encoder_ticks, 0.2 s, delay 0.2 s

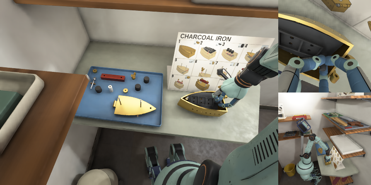R joints 38 6 125 12 43 56, 274 -215 72, 0 4 -100, -22 -98 -3, 4, tips 0 -5 143, 2 5 143, -18 7 149. Torso joints 162. Base. Head -7 59. Camera 48 202 597, 51 -6 -86, -11 -99 0
2483,2112,3469,2189,2535,2681,4,0,-5,143,2,5,143,-18,7,149,162,0,0,2048,1974,2719

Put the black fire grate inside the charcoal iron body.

2382,2097,3521,1936,2433,2982,19,-2,12,132,-17,-8,126,20,-11,119,162,0,0,2048,1974,2718
